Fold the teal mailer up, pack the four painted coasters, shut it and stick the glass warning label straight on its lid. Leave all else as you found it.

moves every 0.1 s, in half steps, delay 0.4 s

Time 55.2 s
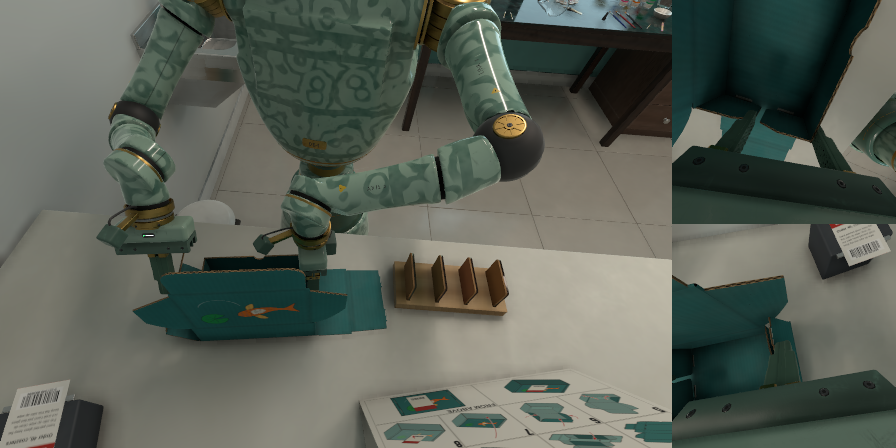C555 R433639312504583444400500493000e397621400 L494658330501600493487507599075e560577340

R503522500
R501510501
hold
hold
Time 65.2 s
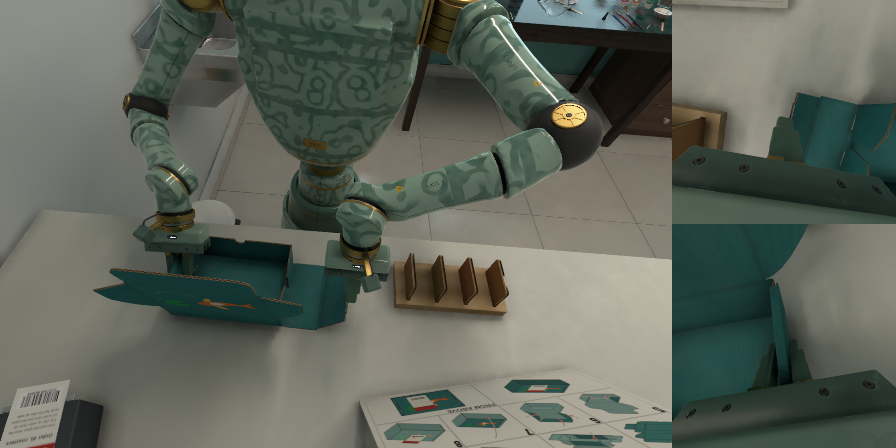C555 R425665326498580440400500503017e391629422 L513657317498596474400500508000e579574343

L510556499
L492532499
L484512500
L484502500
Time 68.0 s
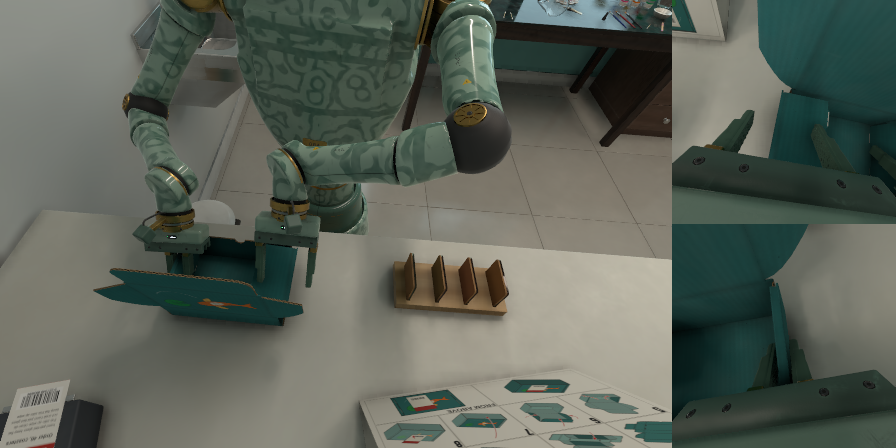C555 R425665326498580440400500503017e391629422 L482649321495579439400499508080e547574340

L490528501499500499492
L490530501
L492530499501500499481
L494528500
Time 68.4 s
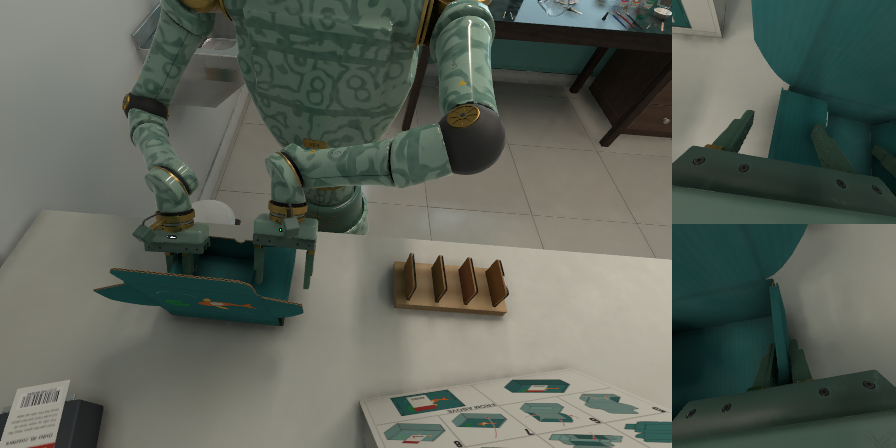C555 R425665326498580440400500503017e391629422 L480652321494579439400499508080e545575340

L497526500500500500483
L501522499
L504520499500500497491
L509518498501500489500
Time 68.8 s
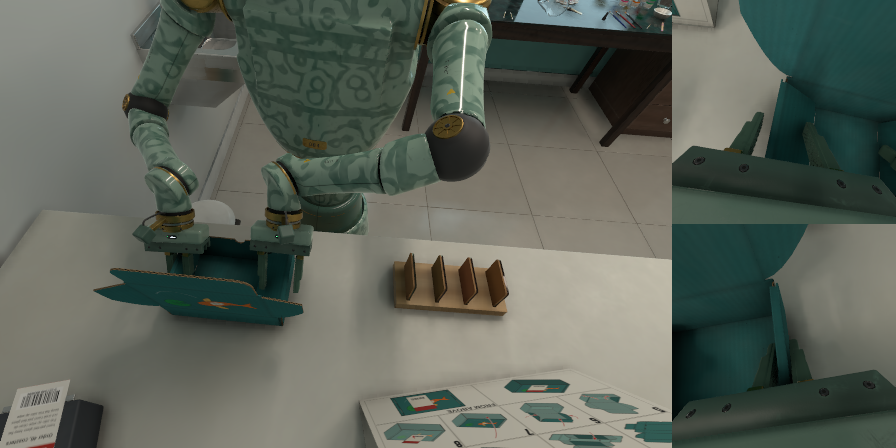C555 R425665326498580440400500503017e391629422 L478658321495579439400500508056e543579341

L510516499500500482495
L510514499497500476500
L507512499497500473474
L506510498500500482500
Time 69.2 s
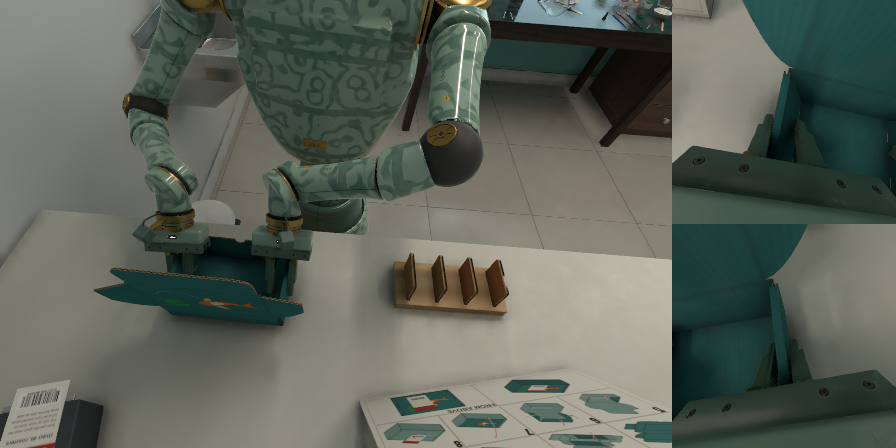C555 R425665326498580440400500503017e391629422 L479662321496579438400501508030e542583342

hold
hold
L499510499500498497500
L499510499502498506500e504500499
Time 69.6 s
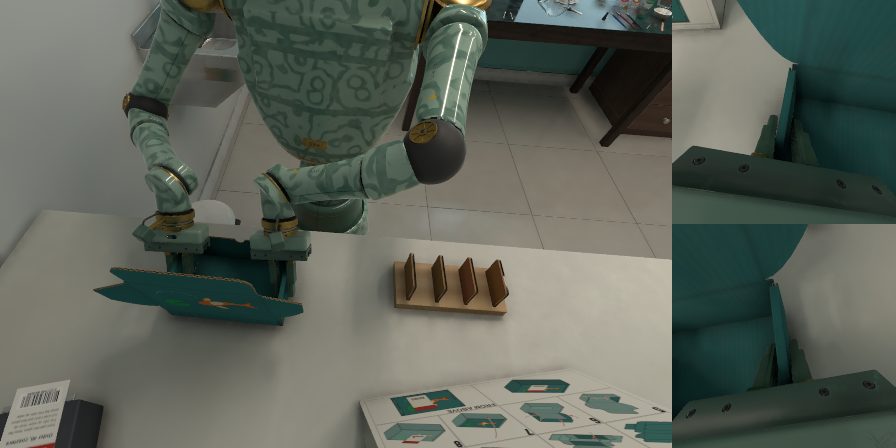C555 R425665326498580440400500503017e391629422 L481664321508577437402517508016e536584343

L499510499503498516500e520500496
L499510499503498519500
L500510497503498516500
L500512497502498509500
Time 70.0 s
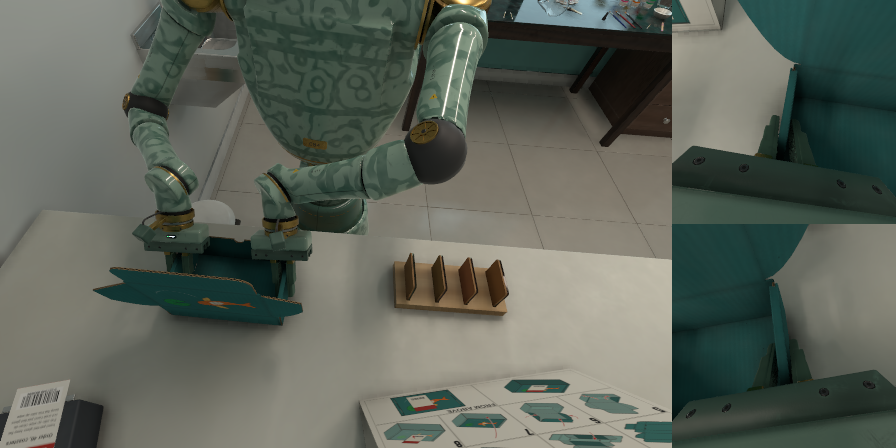C555 R425665326498580440400500503017e391629422 L481664321506577437402515509014e537584343

L502514496
L502518496
L500522497
hold
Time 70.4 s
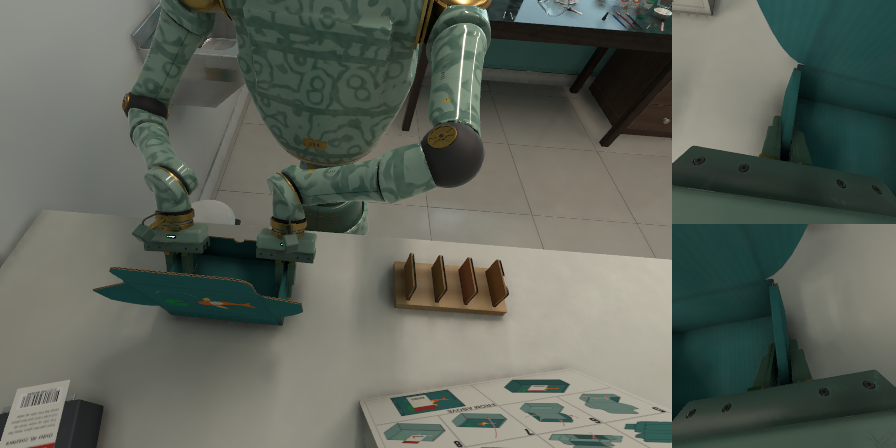C555 R425665326498580440400500503017e391629422 L480664321495578438400500509009e543584342

L502522496
hold
hold
L503520497501502501508
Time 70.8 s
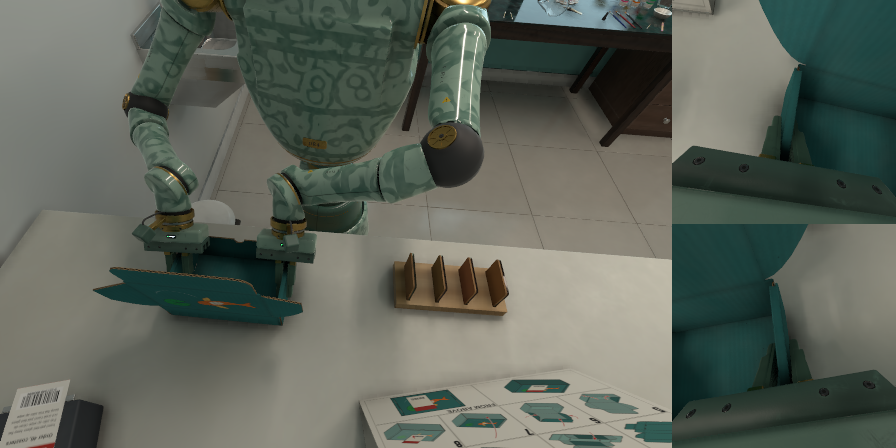C555 R425665326498580440400500503017e391629422 L480664321496578438400501508009e543584342

L503522497
L503528497
L501530499
L502528496500500500508
L502528496
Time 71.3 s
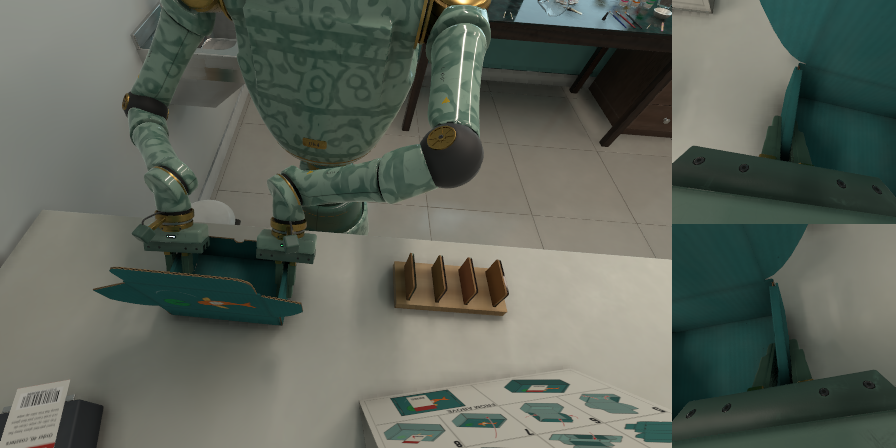C555 R425665326499580440400500503017e391629422 L480665321495578438400501508009e543584342

L503530495496500501500
L503532495
L502532493
L502532493
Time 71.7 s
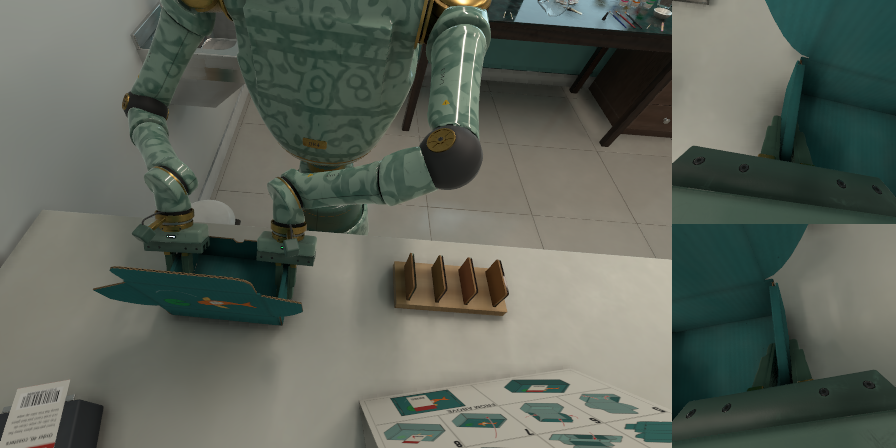C555 R425665326499580440400500503017e391629422 L480667321495580440400500508010e543586342

hold
hold
hold
hold
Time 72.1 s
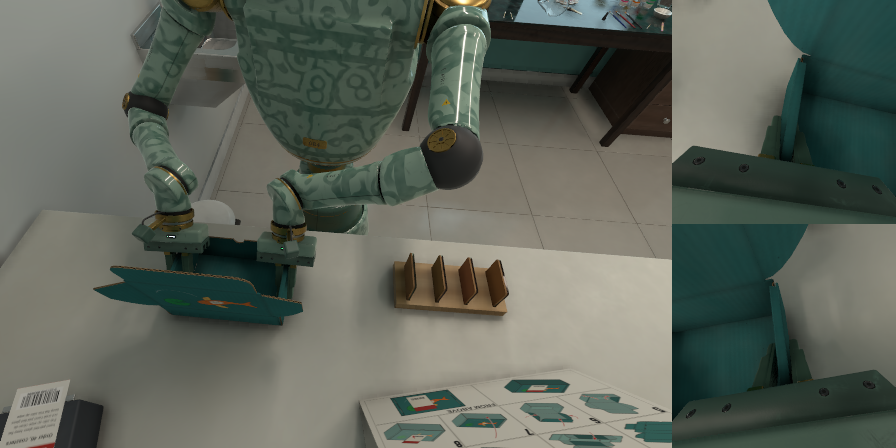C555 R425665326499580440400500503017e391629422 L480667322495581442400500508010e543586342

hold
hold
hold
hold
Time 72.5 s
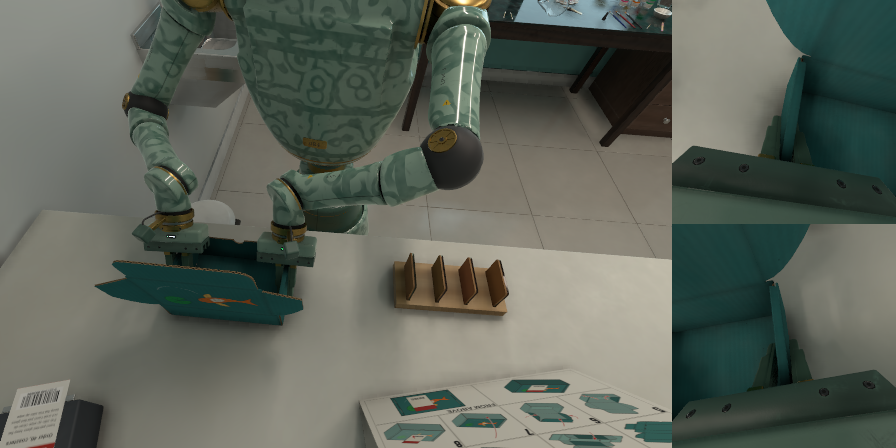C555 R425665326499580440400500503017e391629422 L480668322495582442400500508010e543586342

R502514496496500501507 L503530492490500501514
hold
hold
hold
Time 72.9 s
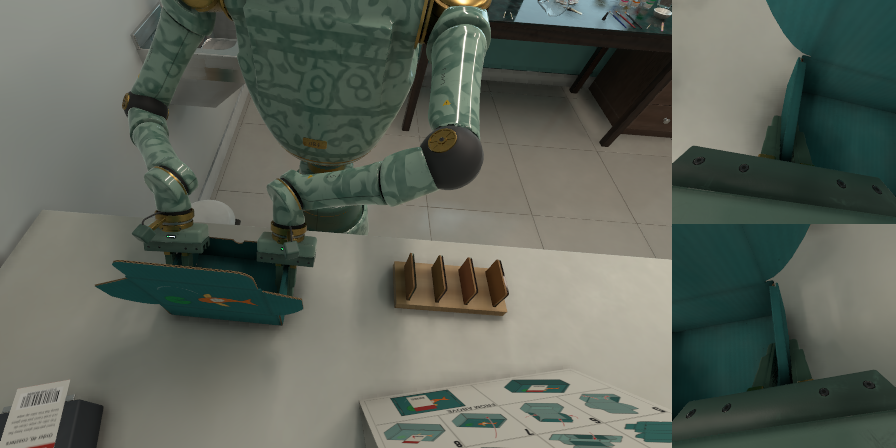C555 R425665326499580440400500503017e391629422 L480668322495582442400500509010e543586342

R500500497 L503510492
R500472497 L505476490e502484496
R501432501494500500503 L504432496487500501503e503456492
R499396514 L505392512e512428489
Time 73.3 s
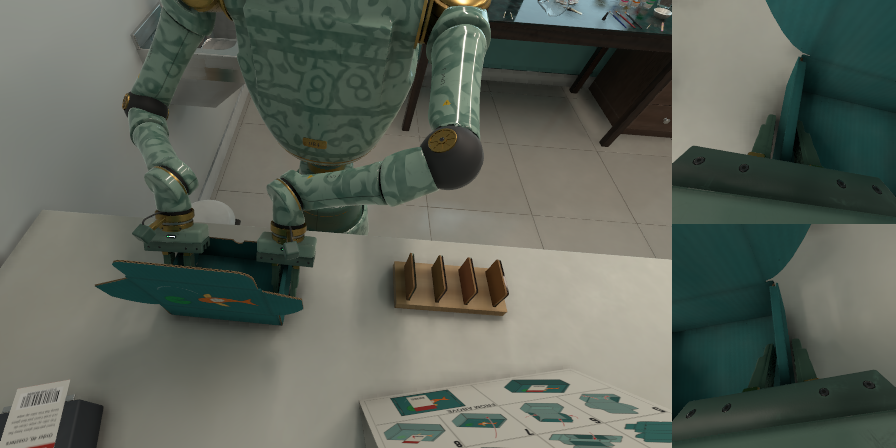C555 R425665326498580440400500503024e391629422 L480668322495582443400500509024e543586342

R498384525499498501500 L519386521e525422492
R496388525503490503500 L542398514
R493402519508474503505 L568420504499514499506
R491420514514454506500 L591442503502538496500
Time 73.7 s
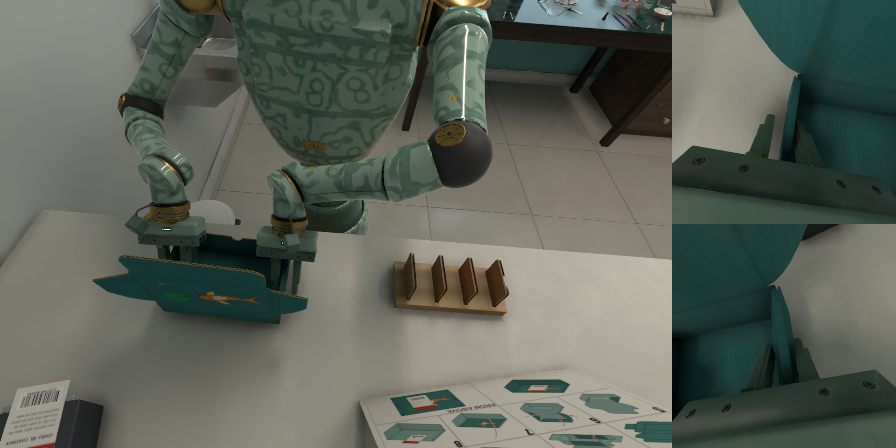C555 R425656326499579439400500503027e389628421 L481658321495580440400500509027e544581341

R487432509516442509506 L600460505505558493522
R487442506518436508500 L596474506505566493500
R483448502519434507505 L587484508505568493522e660488566
R478452496518436508500e490450458 L582492508505568493500e637484576
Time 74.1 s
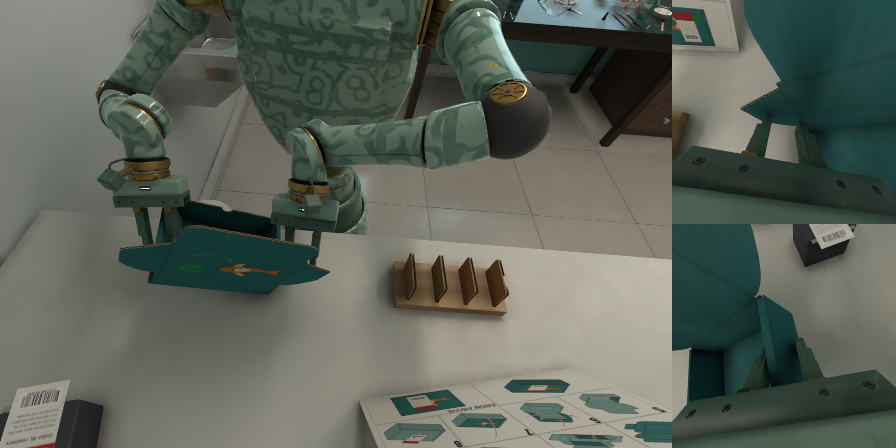C555 R424634331505581442401498489034e383620418 L491639324490579440401501517033e556566339

R477458489518438508507e502456451 L575494506505566493518
R478466482518442508500e509458444 L572498506505562493500
R479472473515444508505 L568498504505558493506
R478482466515444508500 L568502504506558495500e557520559
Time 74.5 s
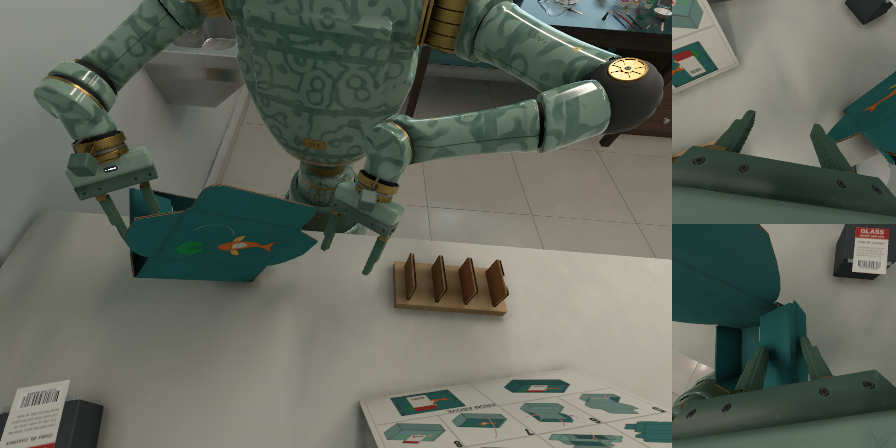C555 R421622332522588459417496445045e375607412 L511634326468583453420504560077e591562349

R480486459515446508503 L571506504506558495500e551540554
R485494447516444509500 L586518507506562495500e541536549
R487502434515442511500e573440411 L594526507505564493500
R489506430509458508500e578446420 L577538509503548497500
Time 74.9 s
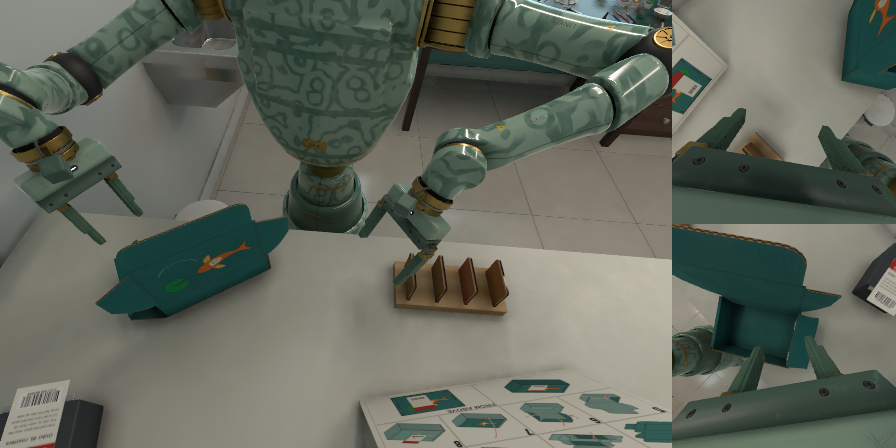C555 R416615328530594482448500414057e377598401 L526634327456586474455504589102e611559364

R491508436504480504500 L551546506501528499500
R495508461501494504500 L525532504500512497500
L508512503
hold
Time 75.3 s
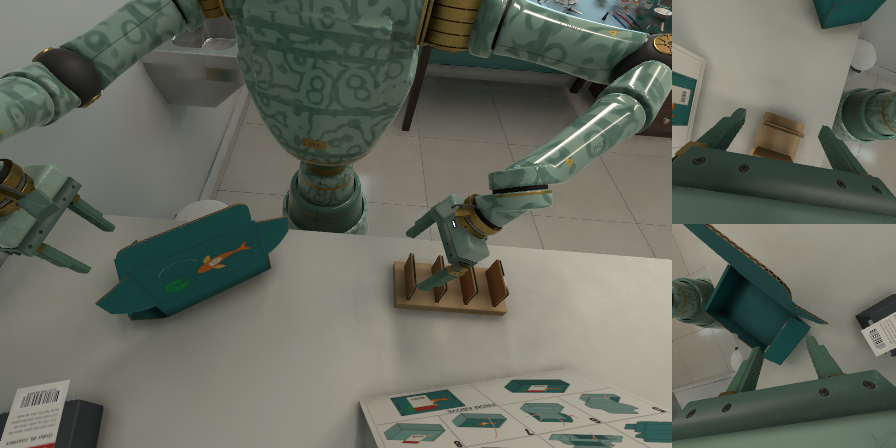C555 R413614315527596505487509401060e389586384 L544638329453588498498501600102e620566375

hold
hold
hold
R500500500
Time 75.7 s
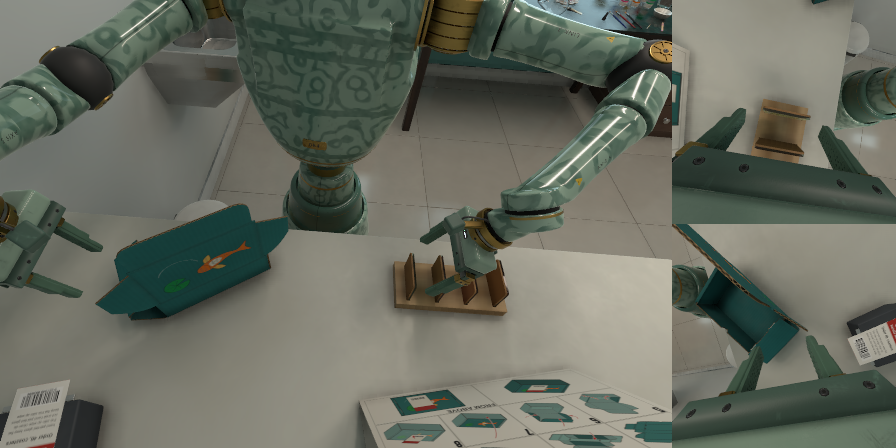C555 R412615309525596508493510401060e400580375 L549643330453588502506500600102e621568376

hold
hold
hold
hold
R500498503
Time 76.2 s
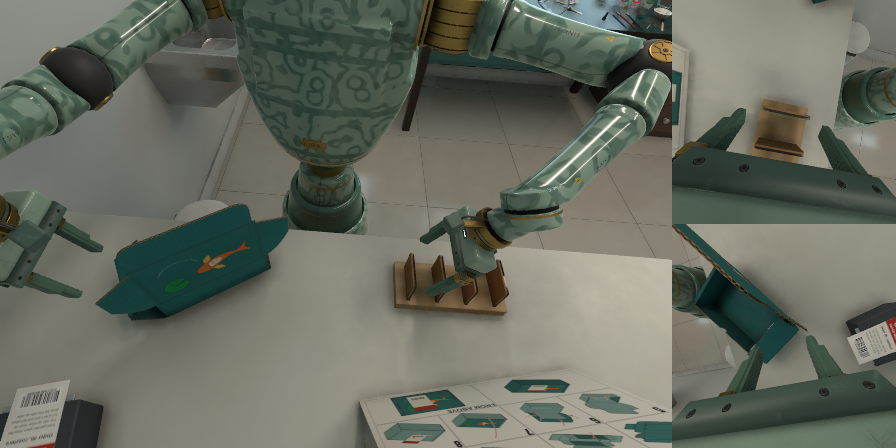C555 R412615309525597507492510401060e400581375 L549643330453588502506500600102e621568376

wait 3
R484498530
R474498564499498501495e420520558
R477510592497490503500e405528579 L498498504
R494522607496480504497
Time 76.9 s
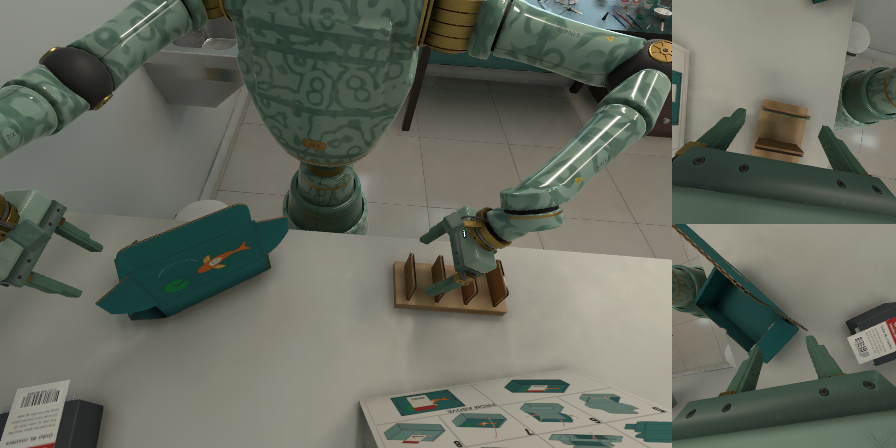C555 R412615309525597507492510401060e399581375 L549643330453588502506500600102e621568376

R511536608492466509500
R525546604491454514496
R533560594491446516500
R536570583489444518497e491564553
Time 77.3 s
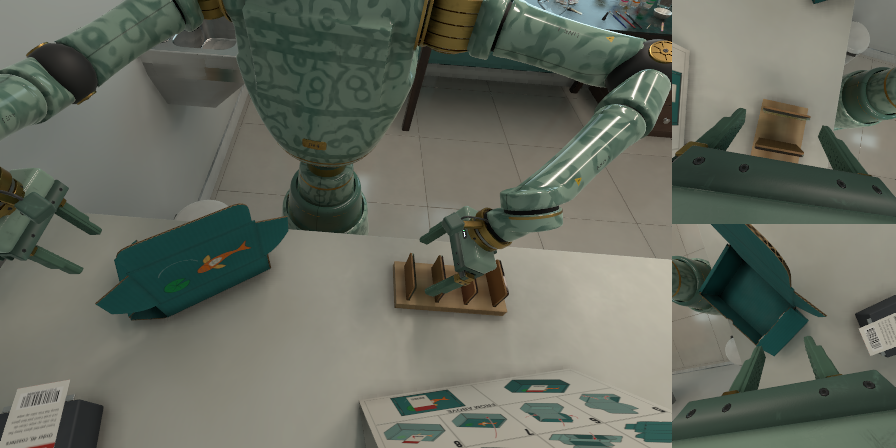C555 R408616320523597506495507400055e386585385 L548643330453588502506500600102e621568376

R540580569489450515500e507576547
R541586555489460512500
R535578539494476508500
R524562524
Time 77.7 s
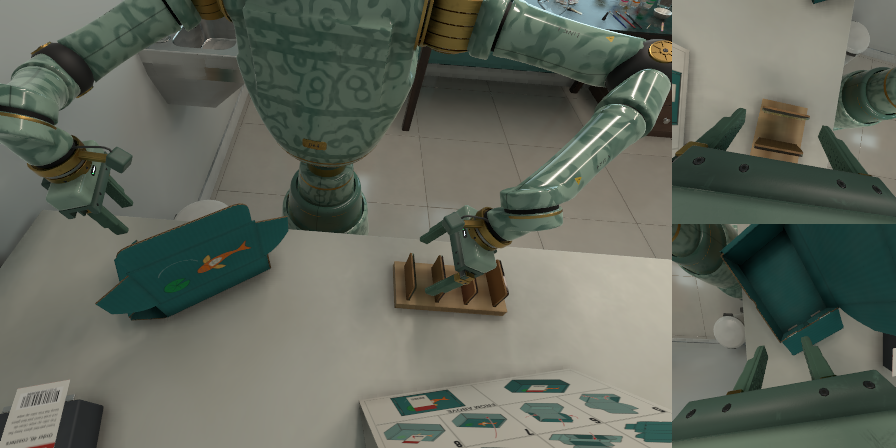C555 R412625341511599503524500403048e375594401 L549643330453588502505500600102e621568376

R512534511500498500500
R504512504
hold
hold
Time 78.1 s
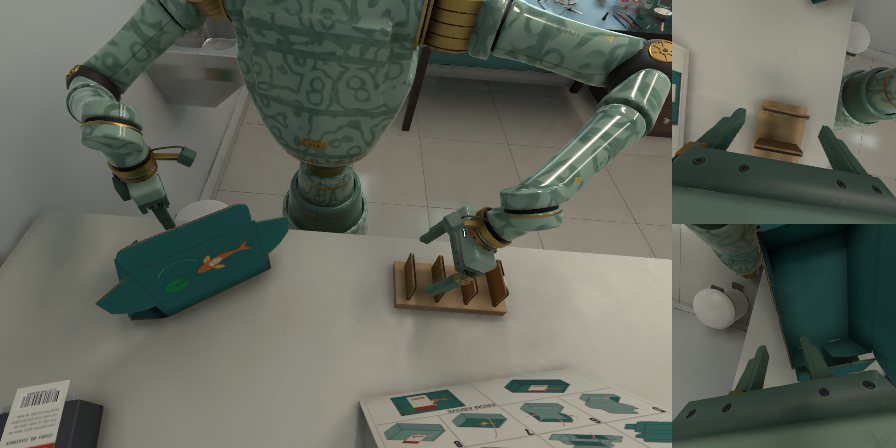C555 R420643353501600497551497414045e378610411 L549643330453588502506500600102e621568376

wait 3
R502526496500500500485
R501554492500500500471e529544512
R500562494e532548517
R500550497500500500484e526536517
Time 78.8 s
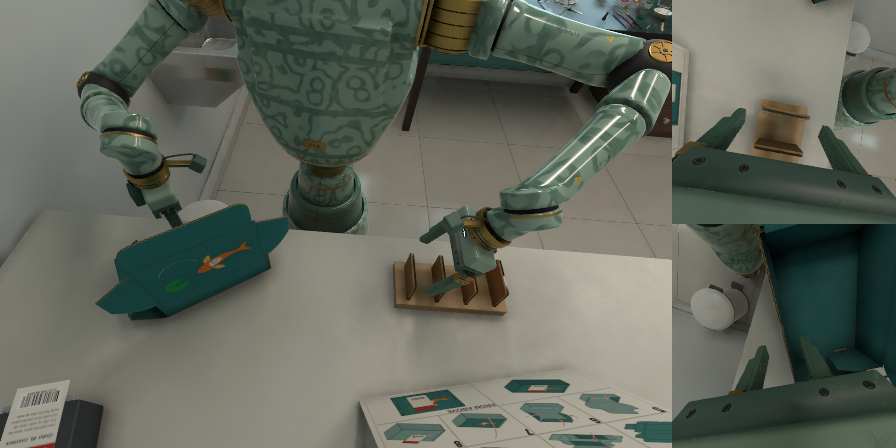C555 R421647354502600497552497414045e379613412 L548643330453588502506500600102e621568376

R501530501
hold
hold
R503518503
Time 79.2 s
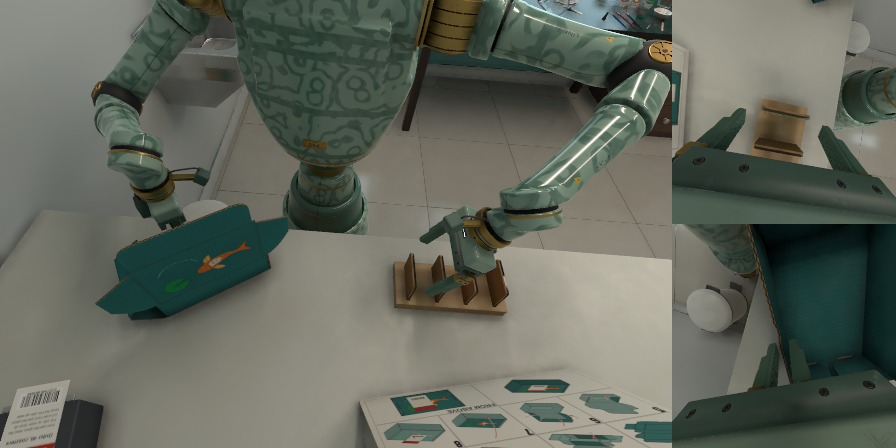C555 R421656353502600497551497414016e383619414 L549643330453588502506500600102e621569376

R518518500503504500500
R540518494503512500500
R562516488501522499500
R572516487501530499500
